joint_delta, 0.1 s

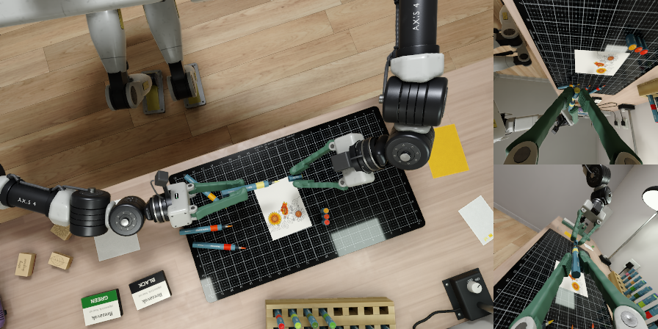R joints 116 9 -84 82 -12 18 -154, 625 260 128, -5 100 -8, 70 9 71, 12. L joints 9 125 17 93 -25 61 59, 617 396 130, 4 -69 -72, 100 5 1, 12. Torso joints 185. Camera 678 268 899, -14 2 -99, 17 99 0

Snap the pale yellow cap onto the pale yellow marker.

R500500500500500500500488 L496501514510501489517488
